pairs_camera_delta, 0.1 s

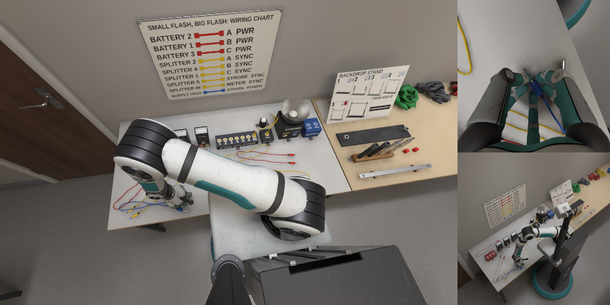R -229 236 957, 20 39 90, -95 30 8, 28, tips 0 -19 146, 19 -6 146, 15 19 146, -14 18 147, -19 -6 146. Base. Camera 1741, 0 -45 -90

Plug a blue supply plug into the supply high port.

position x=-1 y=+0 z=-1 rotation rx=+2.5 ry=+9.0 rz=-4.5 grip=-5 thumb thumb_x=+0 thumb_y=-1 thumb_z=-1 index index_x=-1 index_y=+0 index_z=-2 middle middle_x=-3 middle_y=-3 middle_z=-2 ring ring_x=+3 ring_y=-3 ring_z=-2 little little_x=+0 little_y=+0 little_z=-2 | base forward=+0 left=+0 turn_left=+0.0
